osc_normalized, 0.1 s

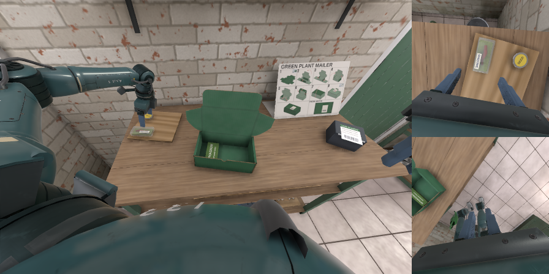R 358 -241 327, 0 0 -100, -17 -99 0, 24. L 470 490 120, -9 24 -97, 95 32 -1, 84. Base. Head 23 47. Camera 103 31 534, 63 26 -73, 38 -92 0

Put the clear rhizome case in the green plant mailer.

[0.000, 0.000, 0.000, 0.000, 0.000, 0.000, 0.56, 0.005, 0.013, -0.002, 0.000, 0.000, 0.000, -0.52, 0.000, 0.000, 0.000, 0.000, 0.000]
